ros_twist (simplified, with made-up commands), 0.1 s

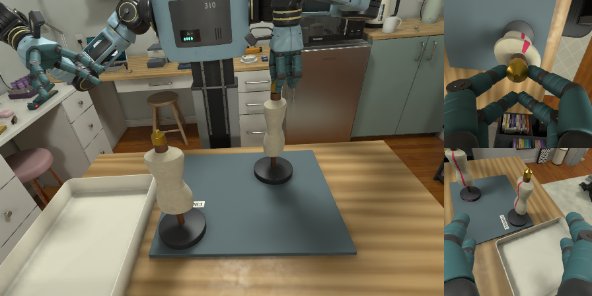R 497 -256 1157, 40 75 -52, 91 -39 13, 112, tips 19 -66 131, 19 66 131, -19 66 131, -19 -66 131. L 430 224 1089, 0 1 -100, -100 -10 0, 19, tips 18 17 130, 19 -19 130, -19 -6 127, -19 6 127. Base. Camera 1032 119 1322, -82 -9 -56, -4 100 -9

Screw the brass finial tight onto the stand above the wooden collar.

right_twist: {linear: {x: 0.000, y: 0.000, z: 0.000}, angular: {x: 0.00, y: 0.00, z: 0.00}}
right_gripper: {position: 0.112}
right_thumb: {thumb_x: 0.000, thumb_y: 0.000, thumb_z: 0.000}
right_index: {index_x: 0.000, index_y: 0.000, index_z: 0.000}
right_middle: {middle_x: 0.000, middle_y: 0.000, middle_z: 0.000}
right_ring: {ring_x: 0.000, ring_y: 0.000, ring_z: 0.000}
left_twist: {linear: {x: 0.035, y: -0.012, z: 0.001}, angular: {x: 0.00, y: 0.01, z: -2.06}}
left_gripper: {position: 0.004}
left_thumb: {thumb_x: 0.000, thumb_y: 0.000, thumb_z: 0.000}
left_index: {index_x: 0.000, index_y: 0.000, index_z: 0.000}
left_middle: {middle_x: 0.000, middle_y: 0.000, middle_z: 0.000}
left_ring: {ring_x: 0.000, ring_y: 0.000, ring_z: 0.000}
cmd_vel: {linear: {x: 0.000, y: 0.000}, angular: {z: 0.00}}
